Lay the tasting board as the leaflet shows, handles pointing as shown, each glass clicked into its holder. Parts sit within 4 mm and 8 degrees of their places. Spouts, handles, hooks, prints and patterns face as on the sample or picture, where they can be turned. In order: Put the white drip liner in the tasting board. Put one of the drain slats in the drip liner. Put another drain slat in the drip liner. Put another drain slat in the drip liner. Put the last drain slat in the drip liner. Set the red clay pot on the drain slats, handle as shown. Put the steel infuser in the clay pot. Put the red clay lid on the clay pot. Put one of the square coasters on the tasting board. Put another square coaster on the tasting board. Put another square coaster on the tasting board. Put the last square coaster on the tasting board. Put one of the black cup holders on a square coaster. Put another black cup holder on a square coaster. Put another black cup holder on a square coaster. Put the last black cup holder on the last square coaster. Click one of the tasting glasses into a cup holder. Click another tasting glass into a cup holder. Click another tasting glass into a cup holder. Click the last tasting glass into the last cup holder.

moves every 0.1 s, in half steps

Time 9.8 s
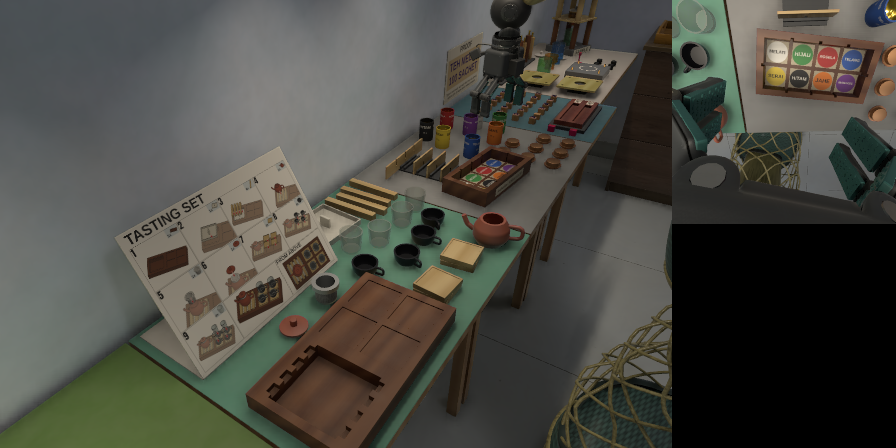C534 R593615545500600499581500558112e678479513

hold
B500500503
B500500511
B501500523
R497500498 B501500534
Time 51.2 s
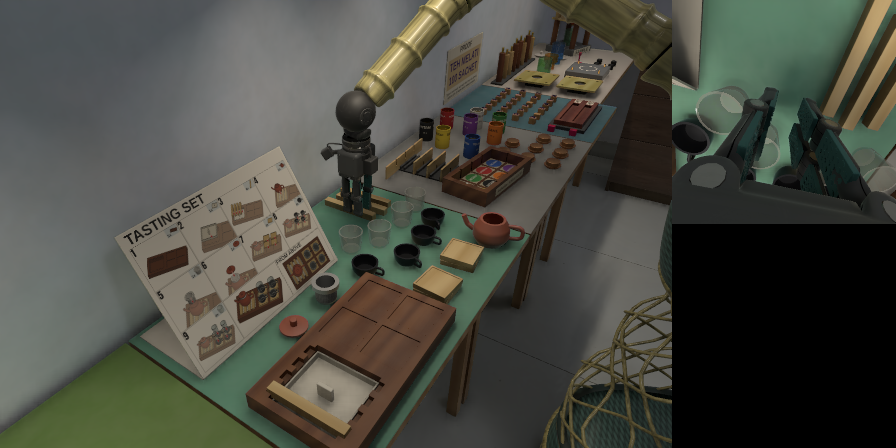C534 R504655505500600499558501581025e594532556

R499510602e528520549
R498516580e518522535
R498520547
R498522518
R500516500
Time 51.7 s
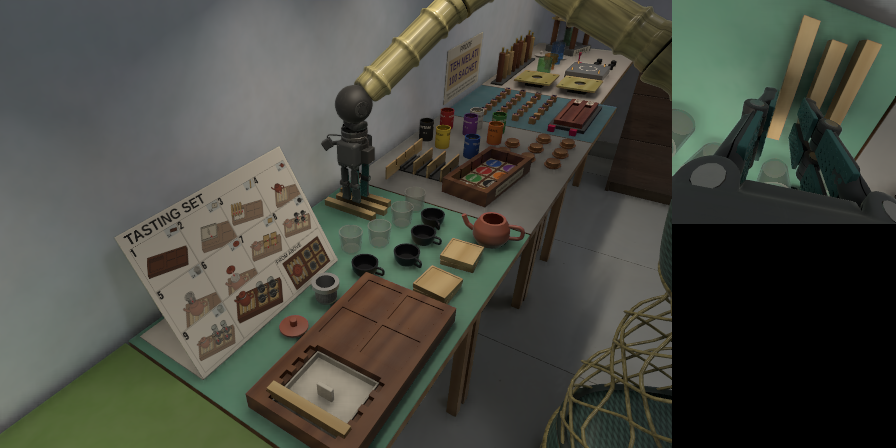C534 R504659526500600499558501581025e598537565

R501506498
hold
hold
R497514501500502500500
R494528501
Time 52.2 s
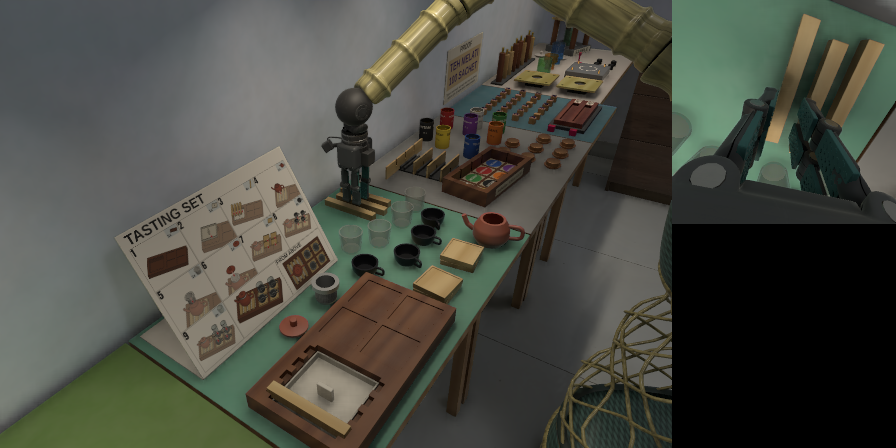C534 R504661526500600500559500581025e597538564

R497534501
R498530499e490518501
R501518498
R500508500
R500502500
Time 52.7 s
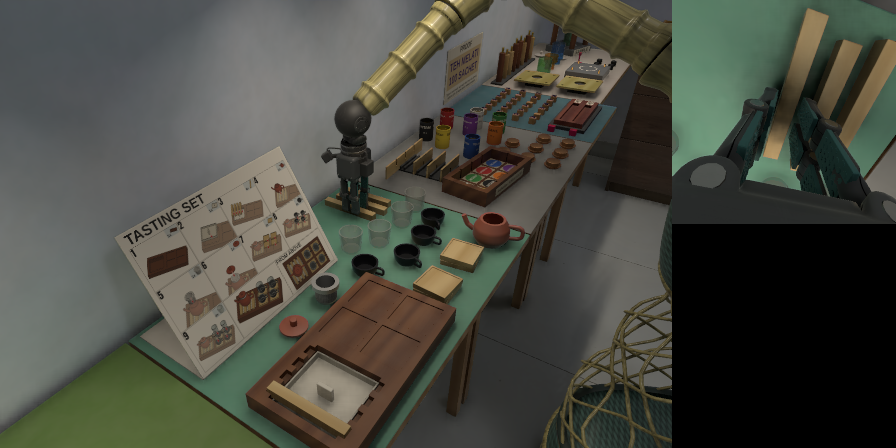C534 R503668527500600500559500581025e595541564

hold
R501500498500500500489
hold
R500498500
hold
hold
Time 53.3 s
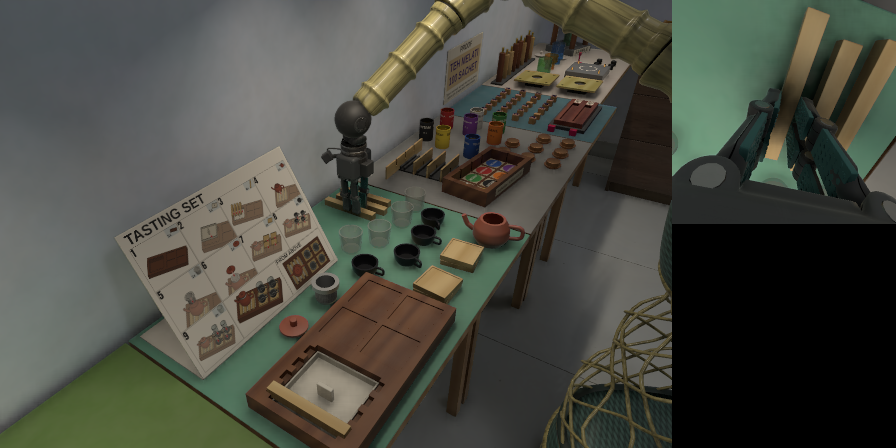C534 R503668527500600500559500581018e595541564

R499500497500500500494
hold
hold
R500498500
R500496500
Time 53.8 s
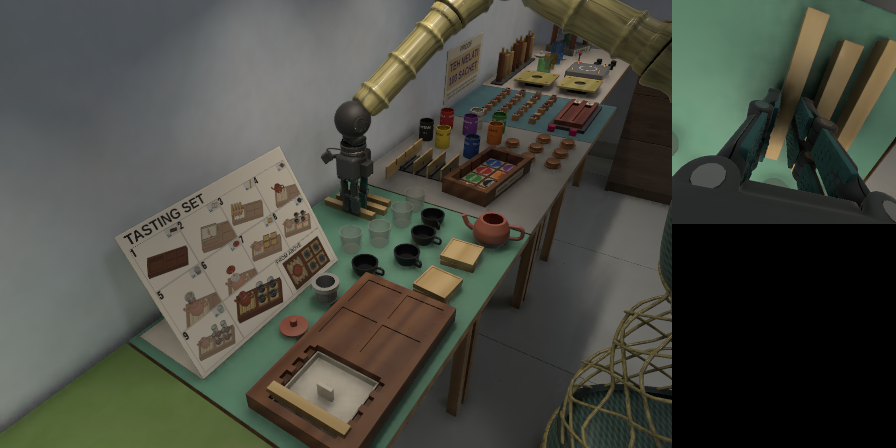C534 R503668527500600500559500581018e594542564

R501484498
R502466497
R508442488e521468501
R516426472e524458499
R529428445e522450488
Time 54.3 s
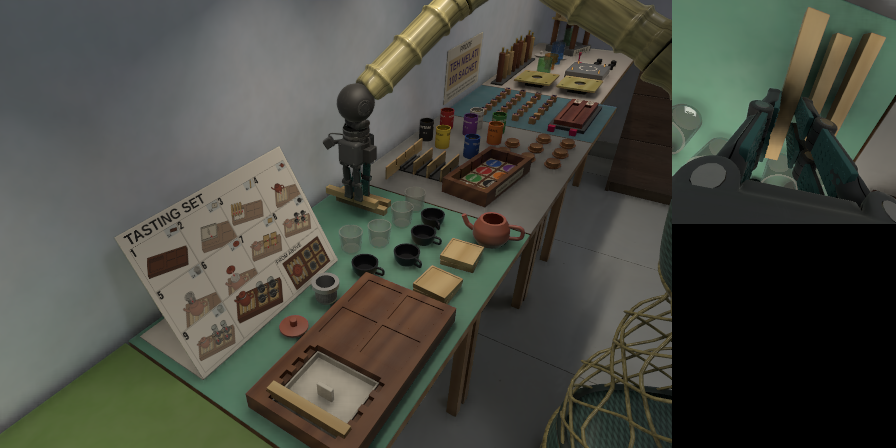C534 R506655523499600500559501581018e598535564

R537440417e512448474
R535464394e494456458
R527480381e478464445
R517494375e466476435
R508498374e459484431
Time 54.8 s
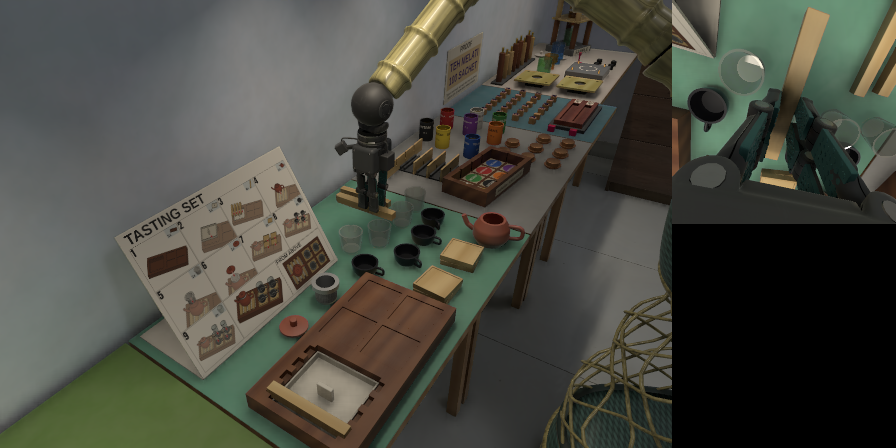C534 R513648493500600500559500581018e596524551

R499500373e453490425
R489500374e452494419
R482500374e452502416
R478500376e453508415
R471500379e454512413
